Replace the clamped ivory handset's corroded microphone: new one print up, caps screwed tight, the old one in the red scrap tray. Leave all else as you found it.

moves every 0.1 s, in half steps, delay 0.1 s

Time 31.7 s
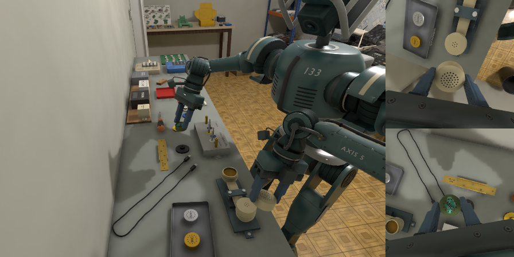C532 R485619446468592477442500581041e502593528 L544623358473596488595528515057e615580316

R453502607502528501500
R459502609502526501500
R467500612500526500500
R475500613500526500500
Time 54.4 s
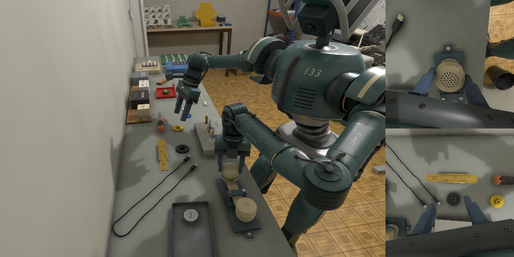C532 R485617458468594486459500591058e506589537 L531643408500600500598500481057e567593341

L499504502501564498500e496484500
L499504502501584498500
R499502502 L497504501501600498500
L497504501501608498500
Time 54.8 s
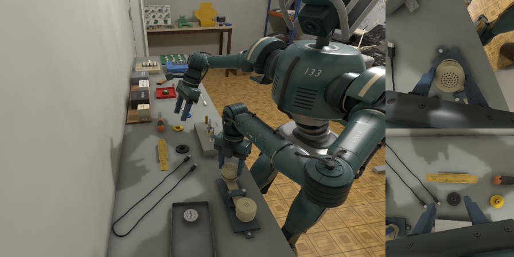C532 R485617458468594486459500591058e506589537 L531643408500600500577500436057e567590341

L497504501501610498500
L496504502500612500500e494482501
L496504502500612500500
L496504502500612500500
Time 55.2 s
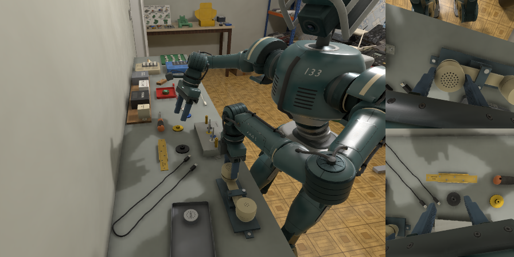C532 R485617458468594486459500591058e507589537 L532643407500600500509500400057e566588340

L495504504500612500500
L495502504500612500500
L495502504500612500500e493482503
L497502505501612498500
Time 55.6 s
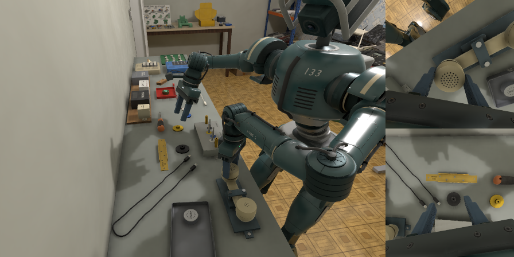C532 R485618458468594486459500591058e507589537 L532643407500600499436500423057e566585340

L497502505503612499500
L497502505503610499500
L497502505503612499500e497486501
L497502505503612499500
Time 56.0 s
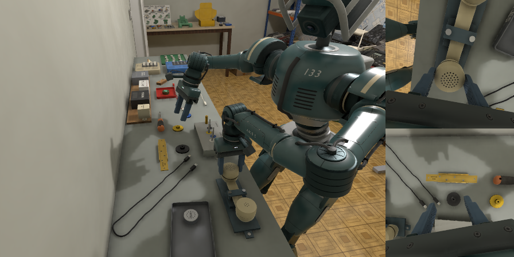C532 R485617458468594486459500591058e506589537 L531643407500600499400500491057e565582340

L498502506501612498500
L498502506501612498500
L498502506502612497500
L498502506502612497500e496486502
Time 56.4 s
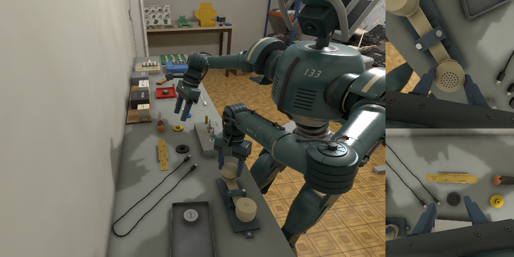C532 R485618458468594486459500591058e506589537 L531643407499600499424500565057e565580340

Re501490503 L498502506501612498500
L498502506500612500500
L500502504500612500500
L500502504498612499500
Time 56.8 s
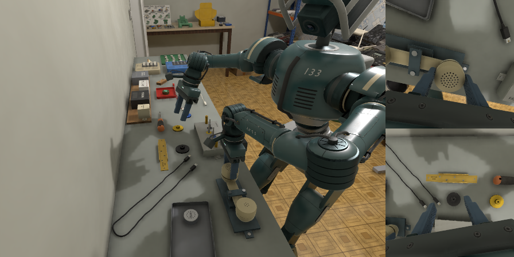C532 R485617458468594486459500591058e506588537 L531643407500600500482500598057e565578340

L500502504498608499500
L500502504500594500500
L498502503500574500500
L498502503500544500500
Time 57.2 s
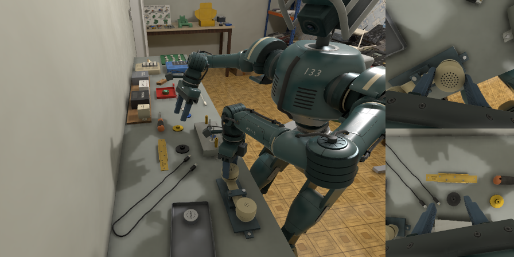C532 R485618458468594486459500591058e506588537 L531643407500600500559500581057e565577340

hold
hold
hold
L500502500500500500510
L503502499500494500508
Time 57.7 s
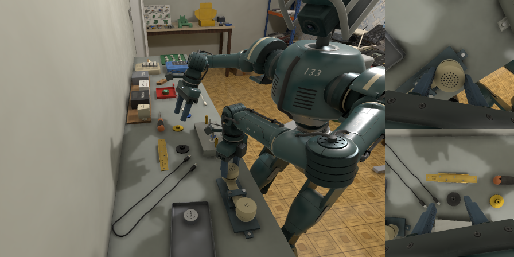C532 R485618458468594486459500591058e506588537 L531643407500600500568500573057e565577340

L504502498500472500500
L501500498500444500500e500494500
L500500500500416500500
L500498500500396500500
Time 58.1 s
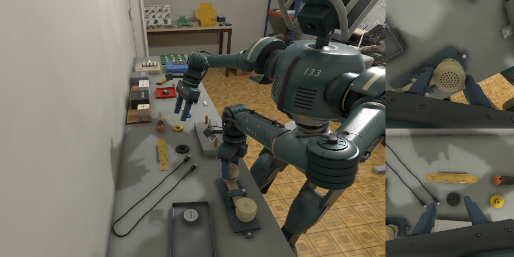C532 R485618458468594486459500591058e506588537 L532644407500600500553500585065e565577340

L500500500500388500500
L500500500497384501500
L500500500497384501500
L500500500500384500500
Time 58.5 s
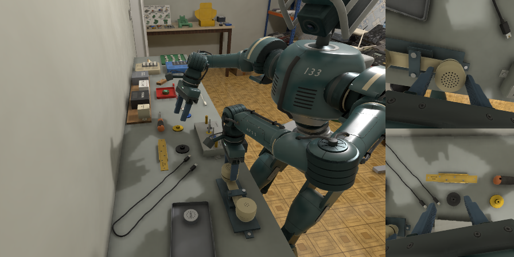C532 R485618458468594486459500591058e507588537 L532644407500600499479501598065e565578340

L501500498500384500500e504508498
Re499504497 L500500500500384500500
L500500500499384502500e500504500
L500502500499384502500
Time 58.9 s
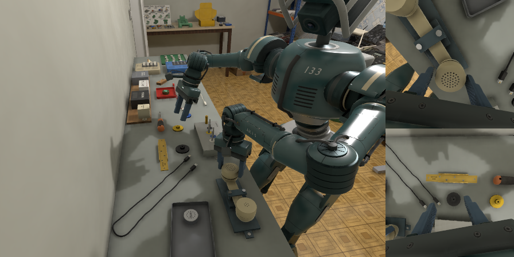C532 R485617458468594486459500591058e507588537 L532643407500600500413500550065e566581340

L500498500500384500500
L502502501500384500500
L500502500500384500500
L500500500500386500500
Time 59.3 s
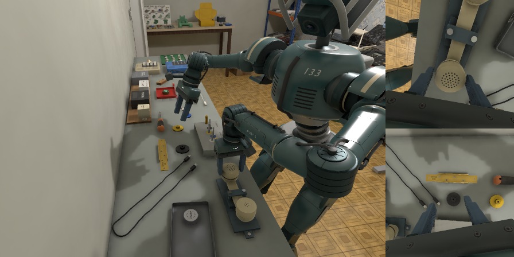C532 R485618458468594486459500591058e507588537 L532644407500600500405500470065e566583340

L501500498498384499500
L500500500497384501500e500506500
L500502500499384502500
L500500500499384502500
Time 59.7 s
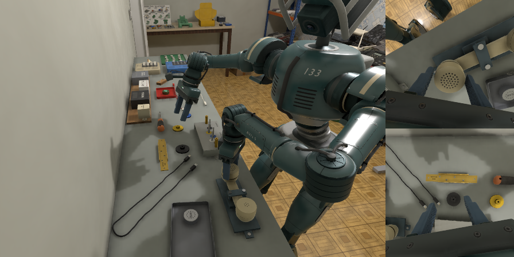C532 R485618458468594486459500591058e506588537 L532644407500600499458500409065e566586340

L500500500500384500500
L500500500500384500500
L500502500500384500500
L500500500499384502500e503514502
